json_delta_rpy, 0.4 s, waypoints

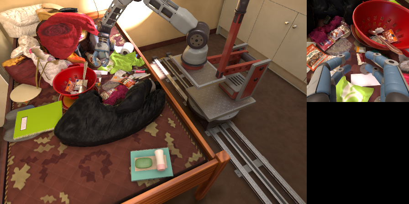R 897 -284 717, 39 53 -75, 88 -46 13, 35, tips 19 -25 147, 18 26 146, -18 26 146, -18 -26 146. Base. Camera 974 846 1504, -26 -62 -74, -92 40 -1

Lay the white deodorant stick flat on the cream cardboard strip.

{"arm": {"position": {"x": 47.1, "y": 22.2, "z": -77.6}, "rotation": {"roll": 14.3, "pitch": 0.2, "yaw": 2.6}, "thumb": {"thumb_x": 0.0, "thumb_y": -0.9, "thumb_z": -0.1}, "index": {"index_x": 0.0, "index_y": 0.0, "index_z": 0.1}, "middle": {"middle_x": 0.0, "middle_y": -0.4, "middle_z": 0.0}, "ring": {"ring_x": 0.0, "ring_y": 0.0, "ring_z": 0.1}}, "base": {"forward": 0.0, "left": 0.1, "turn_left": 0.0}}
